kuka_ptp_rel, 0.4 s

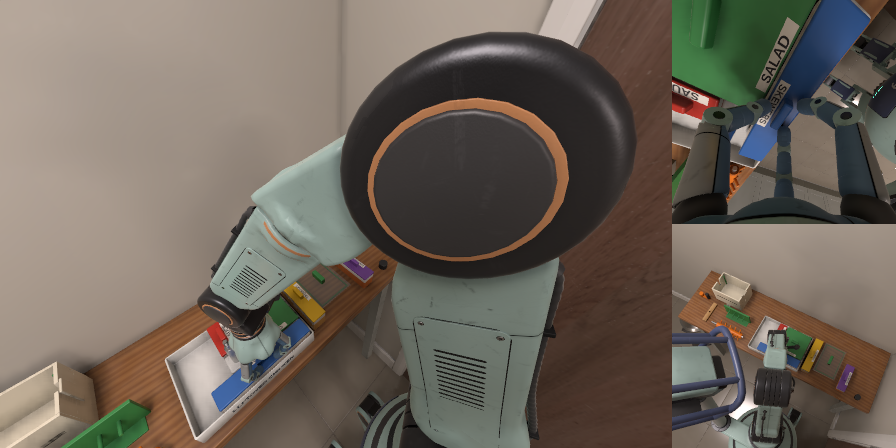R joints -21 2 133 -6 35 -153, 291 115 73, 2 0 -100, -100 2 -2, 35, tips 0 -25 146, 22 13 147, -22 13 146. Torso joints 238. Base. Head -45 40. Camera 34 150 635, 54 -54 -65, -71 -70 0

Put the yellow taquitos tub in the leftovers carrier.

PTP_REL {A1 0.41, A2 -4.77, A3 -2.38, A4 0.99, A5 7.04, A6 -0.13}
GRIP(34.2)
